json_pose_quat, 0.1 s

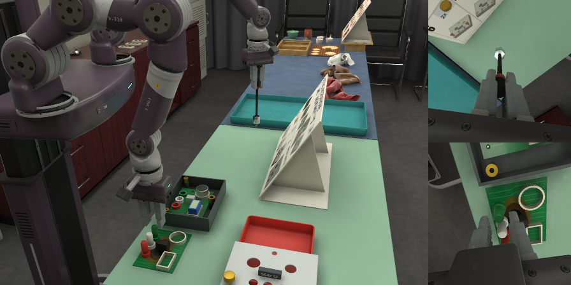R 276 -192 862, 0 0 -100, 99 -13 0, 28. L 496 358 1038, 0 0 -100, -89 -45 0, 13. Base. Camera 558 -917 1451, -15 88 -45, 99 15 -3
{"right": {"position": [0.276, -0.192, 0.862], "rotation": [0.000, 0.751, 0.660, -0.001], "gripper": 0.028}, "left": {"position": [0.496, 0.358, 1.038], "rotation": [0.000, 0.852, -0.524, 0.001], "gripper": 0.013}, "base": [0.000, 0.000, 0.000]}

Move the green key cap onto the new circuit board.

{"right": {"position": [0.276, -0.192, 0.859], "rotation": [0.001, 0.751, 0.660, -0.002]}, "left": {"rotation": [0.000, 0.851, -0.525, 0.001], "gripper": 0.000}}
